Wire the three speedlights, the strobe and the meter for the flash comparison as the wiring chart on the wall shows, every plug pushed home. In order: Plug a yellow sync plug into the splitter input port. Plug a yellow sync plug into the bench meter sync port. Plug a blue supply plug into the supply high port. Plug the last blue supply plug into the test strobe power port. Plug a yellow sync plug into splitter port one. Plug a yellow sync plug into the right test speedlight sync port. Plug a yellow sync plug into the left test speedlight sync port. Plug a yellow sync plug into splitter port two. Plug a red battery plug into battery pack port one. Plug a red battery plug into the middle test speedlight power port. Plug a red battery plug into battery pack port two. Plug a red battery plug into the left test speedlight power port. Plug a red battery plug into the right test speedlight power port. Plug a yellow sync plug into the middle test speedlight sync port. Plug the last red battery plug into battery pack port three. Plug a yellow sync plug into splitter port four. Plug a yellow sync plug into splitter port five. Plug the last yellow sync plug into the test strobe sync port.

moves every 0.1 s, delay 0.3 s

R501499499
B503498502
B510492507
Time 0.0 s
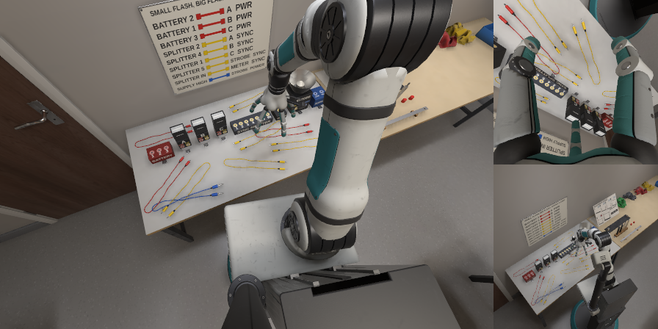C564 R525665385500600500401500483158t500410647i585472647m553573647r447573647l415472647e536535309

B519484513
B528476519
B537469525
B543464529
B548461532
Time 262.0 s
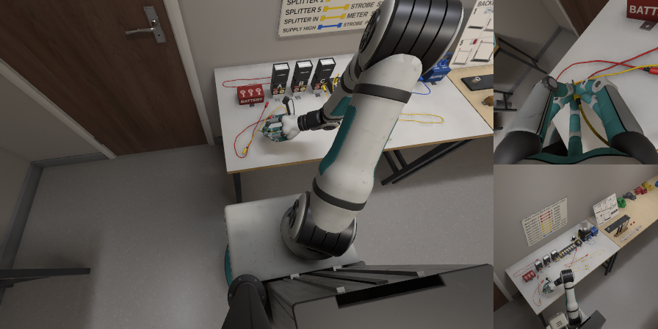C564 R520675378419554522553584487007t500490642i510497641m509509643r492509642l491497642e558548326

R519500532499530506500
R521502535499530506500
R521504539499529505500
R521505542500529505500
R520508545501529505500
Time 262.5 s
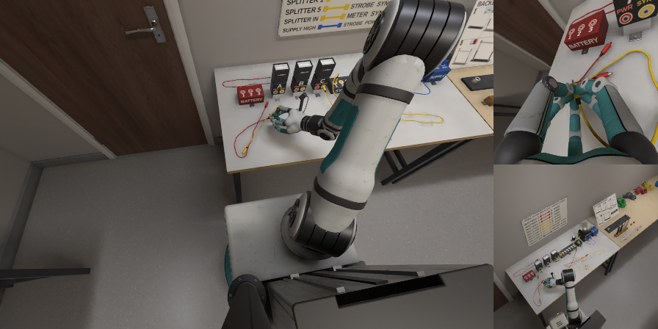C564 R531675395435546561528588462007t500490642i510497641m509509643r492509642l491497641e561549327

R518513547501528504500t500517487m476476470l527514474
R514514545501524503500
R507511536501516502500
R501506524501509501500
R499502512
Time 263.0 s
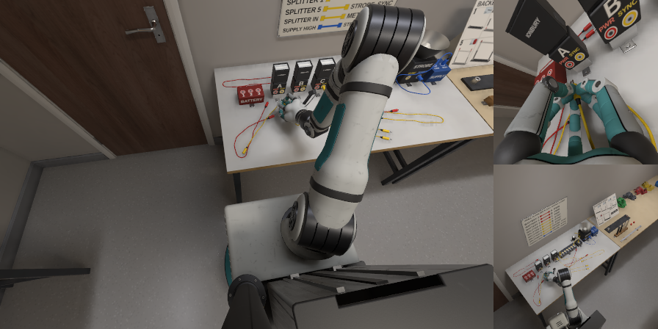C564 R543681420470542585498589455007t500490642i510497641m509509643r492509642l491497642e556556335

hold
R500499499500500500500
hold
hold
Rt500516488r523475471
hold
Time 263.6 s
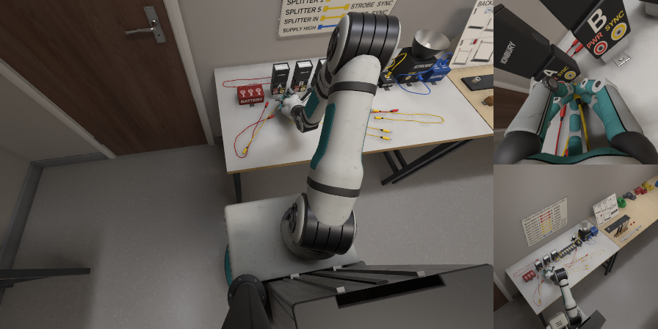C564 R545683429479541589491590456007t500490642i510497641m509509643r492509642l491497642e552561340

hold
R499499503501499501500
R499499507502499501500
R500499507502499500500
R500499505
R500499503m475476469
R499499503
R499499504
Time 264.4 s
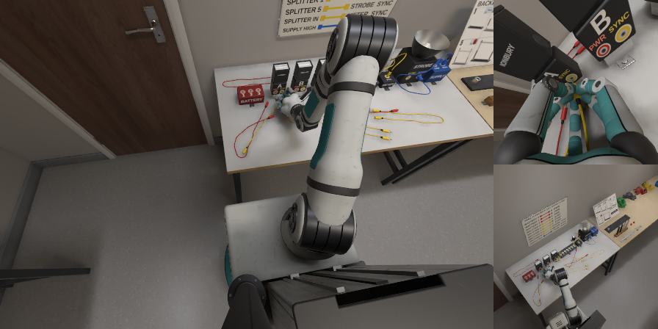C564 R544683431478539589491590458007t500490642i510497641m509509643r492509642l491497642e553563341

R499499504
R500499503
hold
Rt500515489i471508474r523475470l527515474
hold
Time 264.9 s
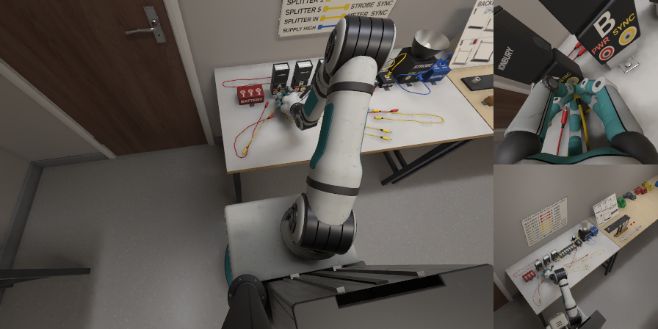C564 R544683433478539589491590458007t500490642i510497641m508509642r492509642l491497642e552563342

R500499502
R499499505
R499499508
R499499509
R498499511
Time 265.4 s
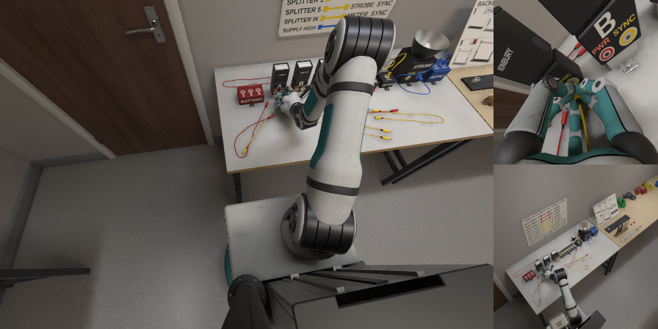C564 R544683434478539589491590458007t500490642i510497641m508509642r492509642l491497642e552563342

R498498513
R498499513
Rt500519485i473508476m480474472r520474472l529509474
hold
R499499506
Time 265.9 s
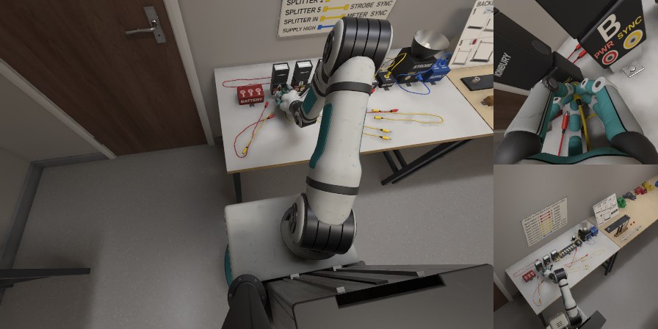C564 R543683437478540589491590458007t500490641i510498641m508509642r492509642l490498641e552564343

R500499502
R501499499
R501499497
hold
hold
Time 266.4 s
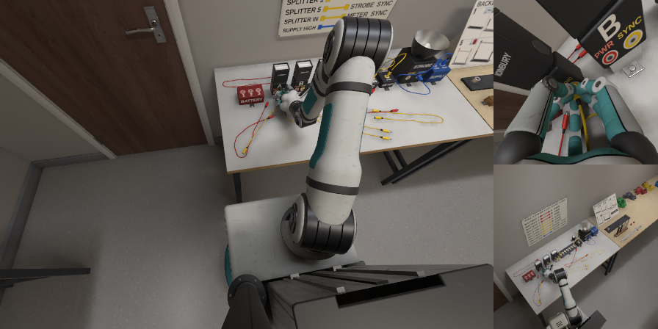C564 R543683436478539589491590458007t500491641i510497641m509508642r492508642l491497641e552564343

R500499501
R499499504t500515490i478507483m483481481r517480481l523508482
R500499504t500505497i492503495m494493495r506493495l508503495
R500499504t500499500i500499500m500499500r500499500l500500501
Rm501500500r500500499l499500500
Rt500500499i500500499r500500499
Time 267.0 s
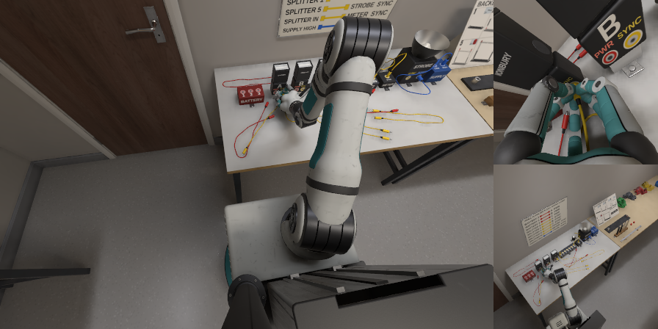C564 R543683436478539589491590458007t500490641i510497641m509508642r491508642l491496641e552564342

Rt500499500i500499500m500500499r500500499l500500499
Rt500497500i502499500m501502499r499501499l498499499
Rt500497500i502499500
hold
hold
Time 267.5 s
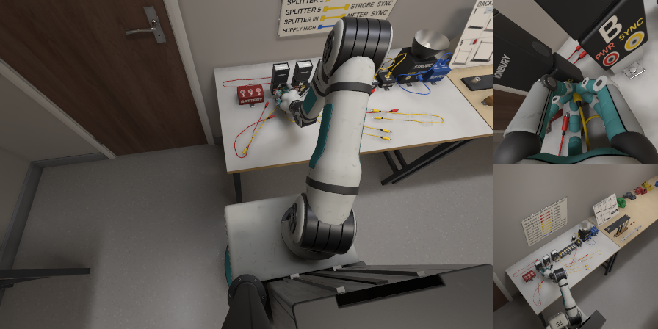C564 R543683437478539589491590458012t500488642i512497641m511510643r490511643l489496642e552564343

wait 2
R500499499
R500499498t500499501i499500500
hold
R501499497t500498501i502500501m501502501r499502501l498499501
R501499497t500497502i504499502m501503502r499503502l496499502
R501499497t500495503i506498504m501504503r498505503l494499504
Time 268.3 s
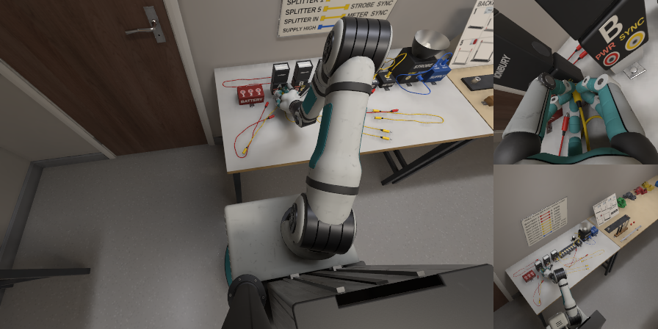C564 R543683436478539589491590458015t500485642i513496641m512511642r489511642l487495641e552564343

R501499497t500494503i506498504m501505503r498505503l494499504
R501499494i505498503m501504502r498504502l495499503
R501499491t500495502l497499501
R502500488
R503500485t500497501i503499501m502503501r499503501l497499501
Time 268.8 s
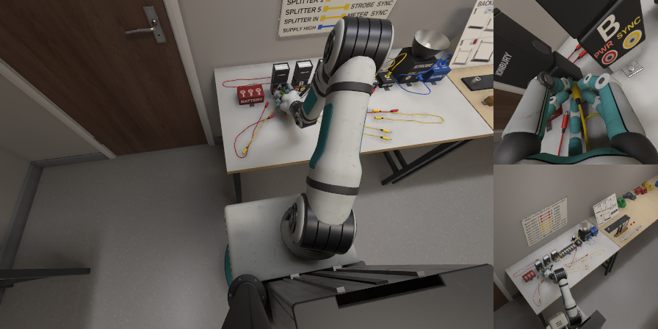C564 R543683435478539589491590458025t500480645i519494645m513516646r487516645l481494646e552564342

R503499483t500496500i505498500m503505500r498505500l495498500
R503499483t500496500r498504500
R502499489m502503500r498503500l497499500
hold
hold
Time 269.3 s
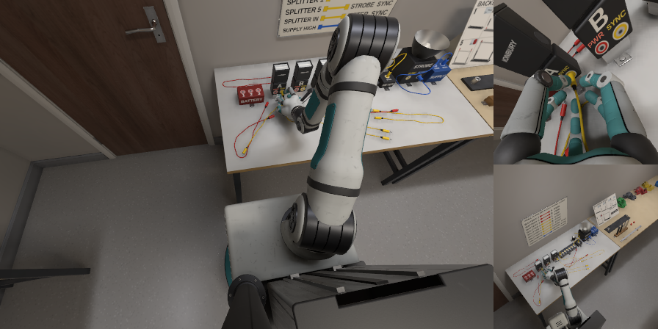C564 R544683428478539589491590458035t500474646i524492646m515521646r485521646l476492646e553562341

hold
R503487495
R506475490500499500500
R505467482499496499500
R501466477498491498500t500501500m499499500r501499500l501501500
R491475473497482495500t500505500i496501500m497497500r502496500l504502500
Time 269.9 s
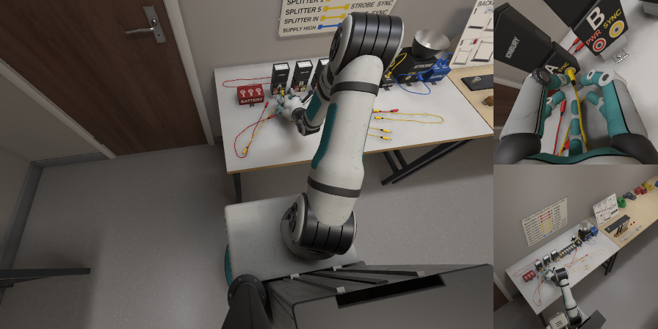C564 R545682425478539589491590458040t500472646i526491646m516522646r484523646l474491646e554560339

R483488470495476492500m497496500
R478497470494472490500r502497500l503501500
R477500470495471489500t500503498i496502498m497496498r503496498l505501498
R477501472495471487500t500501500i500500501m500499500r501500500l501500500
R477501473496471486500t500499501i500500501r500500501
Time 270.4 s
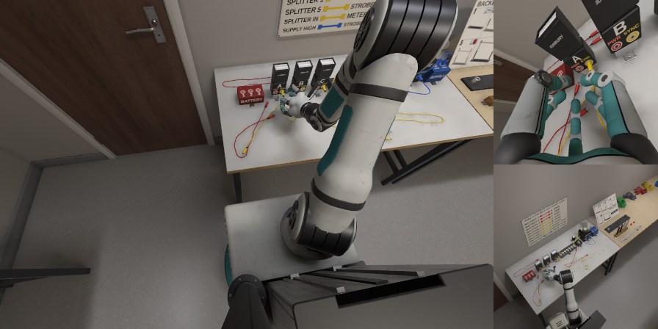C564 R542668413461545580508588454033t500476646i524492646m514520646r485520646l477493646e556546325

R478502475497472486500t500499501m501501501
R478503476497472486500
R478504477498472485500
R479504478499472484500
R480504479500473484500
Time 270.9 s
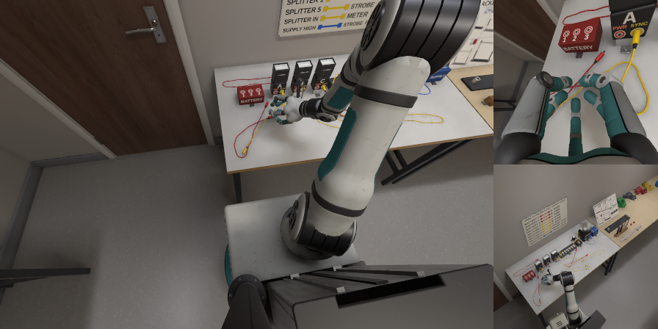C564 R529670398440563550551578463030t500477647i522493647m513518646r486519647l479493646e554542318

R480504480501473485500
R481505480501473485500
R481505481501473485500
R481505481502473485500
R481506481502473486500
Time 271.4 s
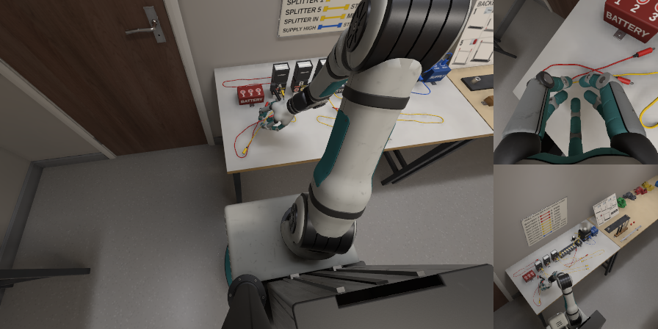C564 R518673386444581519582558497030t500477646i522493647m513518646r486519647l479493646e546539316

R482506481503473486500
R483507482503472486500
R483508482503472486500
R483509483504473487500
R484510483504473488500
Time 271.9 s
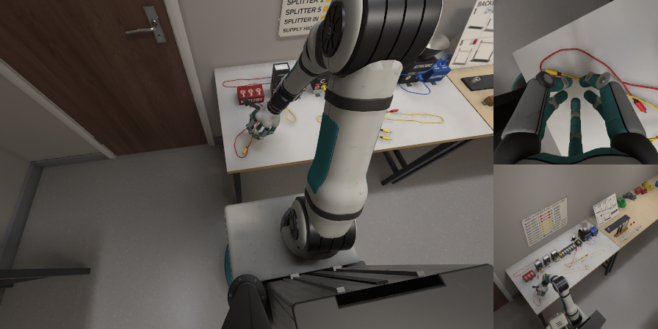C564 R509677375464593499585533542030t500477646i522493647m514518646r486519647l479493646e537538314

R485510483503473488500
R488510486503477490500
R492508491502484493500
R497504495501492497500
hold
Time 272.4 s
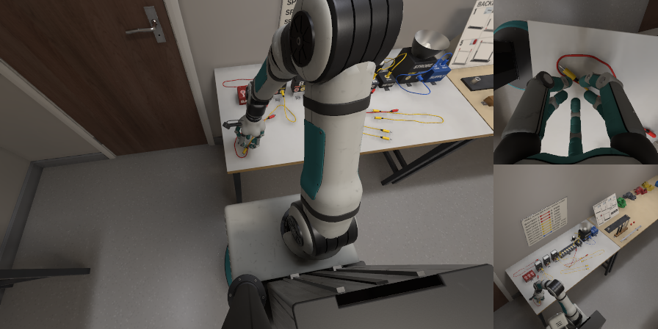C564 R500682366490599493558511581030t500477646i522493647m514518646r486519647l479493646e527538313

hold
R501499499500500500500
hold
hold
hold
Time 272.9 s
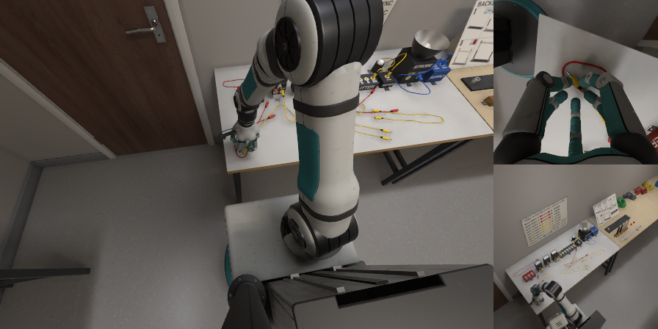C564 R498685364497600495545506589030t500477646i522493647m514518646r486519647l479493646e523539313

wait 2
R501506497
R500513495
R500514496
R501510498
R501508498
R500506497t500501500i498501500m499499500r502498500l501500500
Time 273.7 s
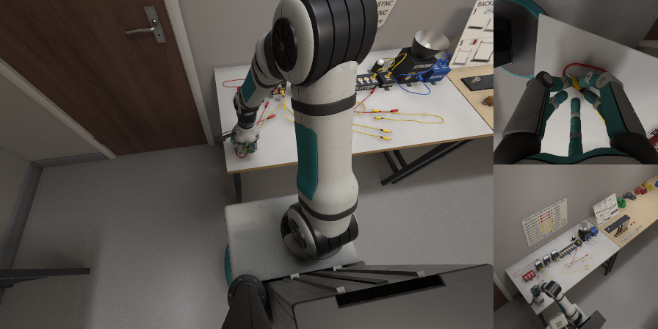C564 R498687363498600495545506589030t500477646i522493647m514518646r486519647l479493646e522540314

R499503497i498501499r502498499
R500501497499500501500i498501499m499498499r502498499l502501499
R501500499493500504500t500501500i498501499r501498499
R503498501486500507500
R503497504481500510500
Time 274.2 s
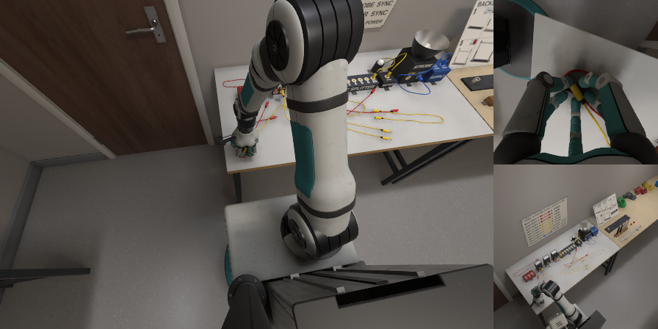C564 R498692362497600495545506589028t500478646i521493647m513518646r487517647l479493646e521542317

R502497504480500511500m499500500l501500500
R502497504479500511500r501500500
R503498503479500511500
R504498504479500511500m499499500
R503499503481500510500
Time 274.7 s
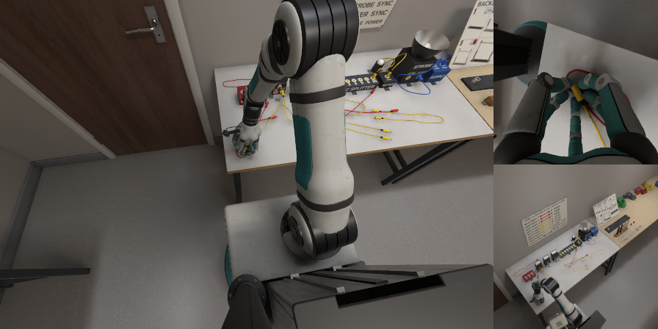C564 R498691362485594470543534584025t500479646i519494646m513517646r488516646l481494646e524548326

R502499502488500506500
Rt500501500i499500500
hold
Rr501499500
Rt500502499i497501499m497497498r503497498l504501499
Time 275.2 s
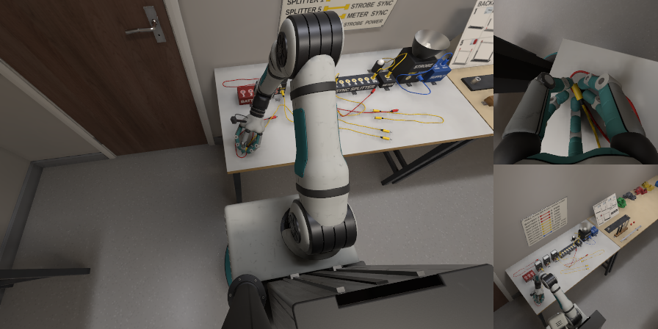C564 R498690363470575441534566567024t500479646i519494646m512516646r488516646l481494646e528561340

Rt500512494i484505491m489486491r511486490l516505491
Rt500515491i479507487m486482486r514482486l521507487
Rt500513492i482506488m487484487r512484487l518506488
Ri484506489m490487490r511487490
R501499499500500501500t500511494i483506488m489487490r511487489l516506490
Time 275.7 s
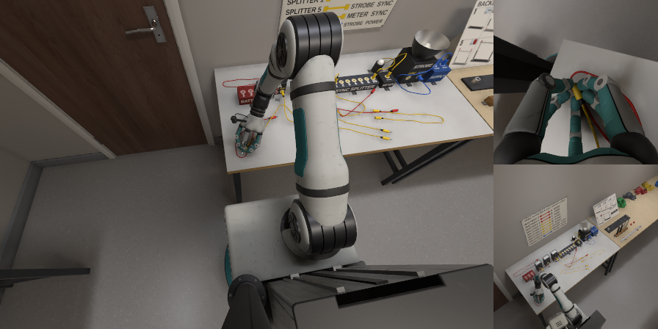C564 R498690363470575441534566567016t500484644i514496644m510512644r491512644l486495643e528561340

Ri482507488m489486489r512486489l516506489
R501493499500500500500t500512492i481507486m488486487r512485487l517507487
R501486499t500513492i480507485m487485486r513484486l518507486
R501482499t500513491i479508484m487484485r514483485l519507485
R501482499t500514491i478508483m486483485r514483484l520507485
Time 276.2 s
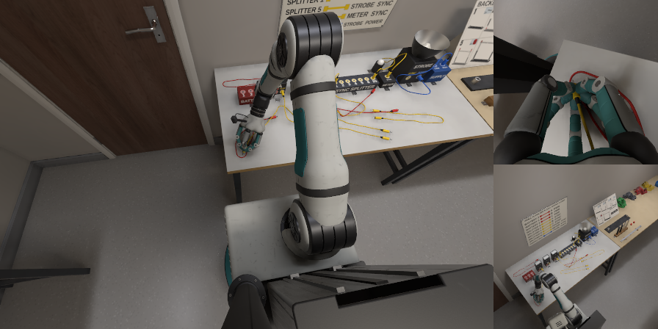C564 R498690363470575441534566567008t500488643i511496642m508509642r493508642l490496642e529561340

R501488500t500514490i478508482m486482484r515482483l521507484
Rt500515490i477509481m485482483r515481482l522508483
Rt500516489i476509480m485481482r516481481l523508482
R501499499i475509479m484481481r516480480l523508481
Rt500517488i474509478m484480480r516479479l524508480
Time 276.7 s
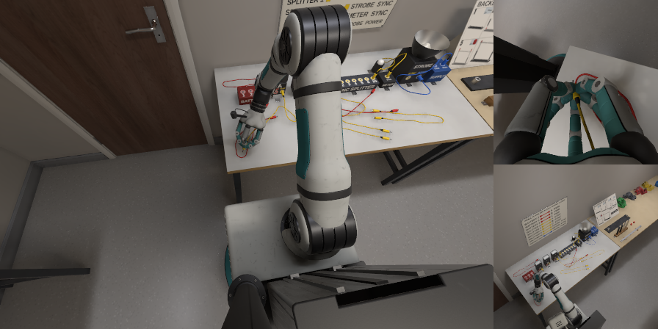C564 R498682363470575441534566567007t500488643i511496642m508508642r493508642l490496642e529557336

Rt500517487i473510477m483479479r517479478l525509479 B500492500
B500477500
R503499500t500518486i472510475m482478477r518477477l526509477 B501462500
Rt500519486i471510474m482477476r518477476l527509476 B501453500
Ri471510473m481477475r519476475l528509475 B501454500
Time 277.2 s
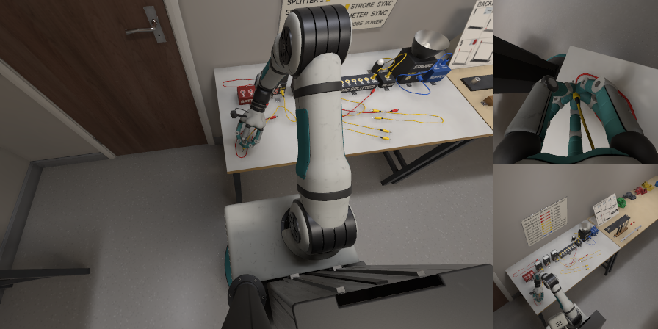C564 R499682363470575441534566567007t500488642i510496642m508508642r493508642l490496642e530556337

Rt500520485i470511472m481476474r519476474l528510474 B500464500
B500480500
hold
hold
hold
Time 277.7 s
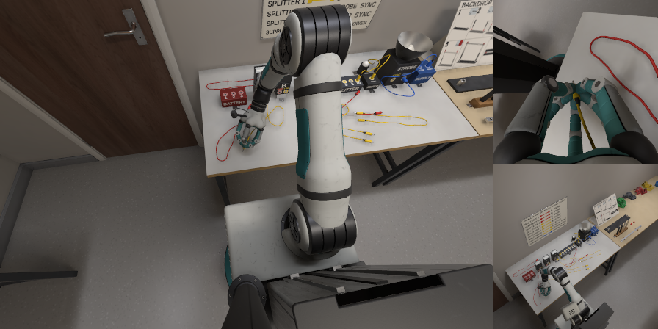C564 R498682363470575441534567567006t500489642i510496642m507508642r493508642l490497641e528557336

hold
hold
hold
hold
R502499498
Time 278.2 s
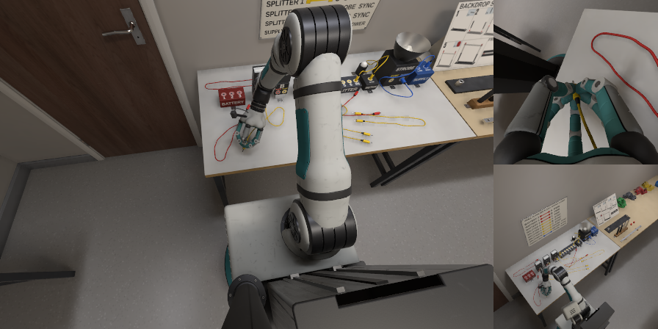C564 R498682363470575441534566567006t500489642i510496642m507508642r493508642l490497641e529557336

R506496494500500501500
R514493490501499502500
R532487489504499504500
R548483492508500506500
R556482502512501506500
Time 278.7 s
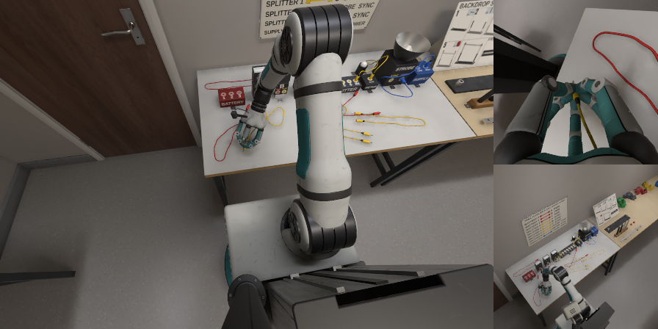C564 R499682363470575441534566567006t500489642i510496642m507508642r493508642l490497641e530556336

R556485513514500505500
R554487522515499504500
R552490528516498503500
R550491532516496501500
R548491534516495500500
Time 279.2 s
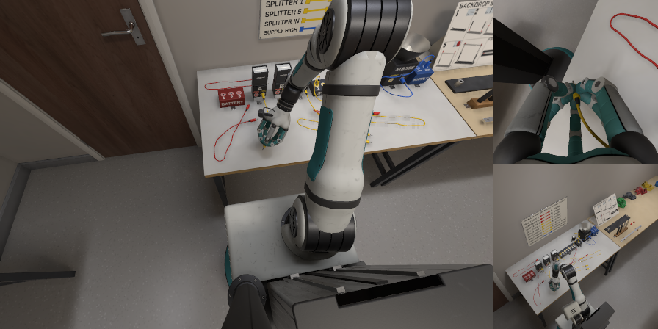C564 R522675363462580454528558577006t500489642i510496642m507508642r493508642l490497641e543546326

R546492536516494499500t500519486i470511471r520476474
R544494538516493498500
R542495540515492497500
R541495542515492496500t500521484i470510473m480475473r519475473l529510474
R540496543515491495500
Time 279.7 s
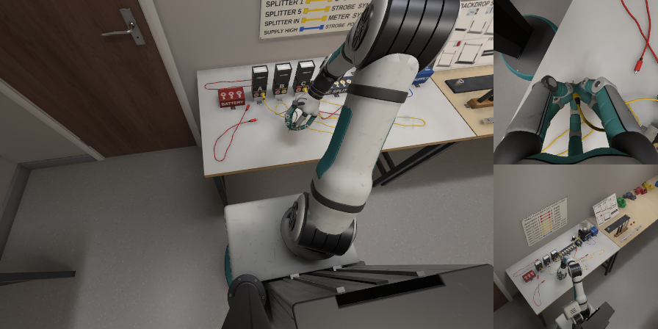C564 R549670380462589476520534592006t500489642i510496642m507508642r493508642l490497641e554545323

R538497544514491494500
R536498546513490494500
R534498547513490494500
R533499548513490494500
R531500549514489493500
